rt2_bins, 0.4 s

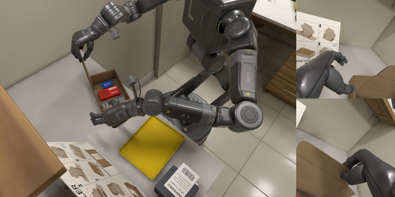R 621 31 1084, 33 3 -94, 94 9 33, 1, tips 15 36 125, 24 52 126, 6 51 126, -10 40 66, -21 39 59. L 596 265 1017, 39 -72 -57, -88 -47 0, 67, tips 15 -6 125, 24 -88 125, 6 -88 126, -10 -40 66, -22 -39 60. Base. Camera 572 712 1664, -20 -55 -81, -94 33 1

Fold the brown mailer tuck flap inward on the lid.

0 110 126 121 133 77 127 255 132 152 114 124 114 121 127 116 120 128 128 125 129 128 125 128 128 128 128 128 128 77 128 128 128 128 128 128 128 128 128 128 128 128 128 128 128 128 128 128
